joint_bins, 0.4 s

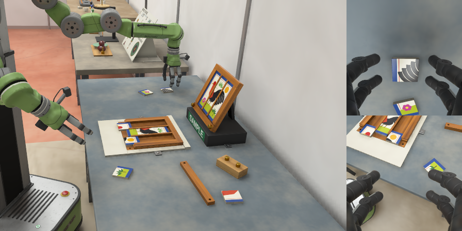R joints 43 -10 70 53 107 -146 70, 499 -343 946, 40 58 -71, 82 -57 0, 70, tips 18 -43 146, 18 43 145, -18 43 146, -18 -43 145. L joints 25 40 47 1 34 -106 134, 607 446 850, 0 0 -100, 58 -81 0, 70, tips 18 42 145, 18 -43 145, -18 -43 145, -18 42 146. Torso joints 671. Base. Camera 994 -1252 1510, -19 88 -44, 97 24 7

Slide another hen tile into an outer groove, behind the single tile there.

128 126 134 123 127 129 127 141 128 128 128 128 128 128 128 128 128 128 128 128 127 126 112 142 125 134 129 141 128 128 128 128 128 128 128 128 128 128 128 128 126 128 128 128
